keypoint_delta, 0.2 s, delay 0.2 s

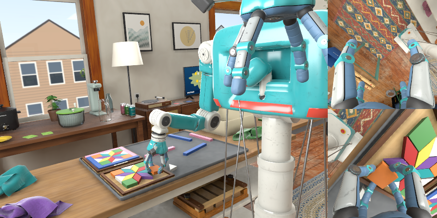R -65 429 985, -16 99 3, -55 -12 83, 42, tips 0 -28 123, 28 0 123, 0 28 123, -27 0 123. L 140 31 323, 0 100 -1, -59 1 81, 126, tips 0 73 123, 73 0 123, 0 -73 123, -73 0 123. Base. Camera 479, -1 18 98, 100 7 0

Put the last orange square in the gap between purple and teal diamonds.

R502503503490498511506502486t500509497i486500495m500487495r514500495 L500500500
